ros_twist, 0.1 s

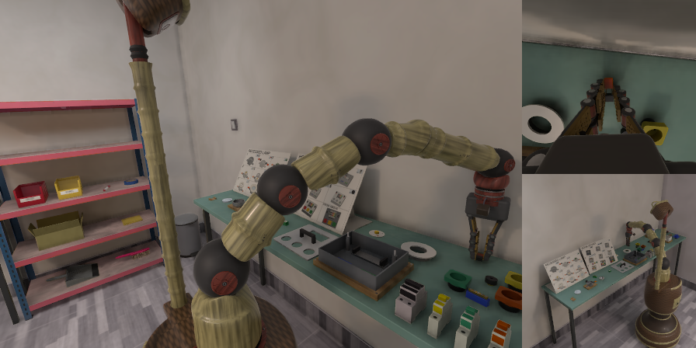R 743 -308 33, 1 0 -100, 13 -99 0, 14. Base. Camera -176 -474 484, 57 79 -23, 80 -60 -7

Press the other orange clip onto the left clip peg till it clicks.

twist: {linear: {x: -0.022, y: 0.085, z: 0.171}, angular: {x: -0.33, y: -0.63, z: 0.30}}
gripper: {position: 0.007}
cmd_vel: {linear: {x: 0.000, y: 0.000}, angular: {z: 0.00}}
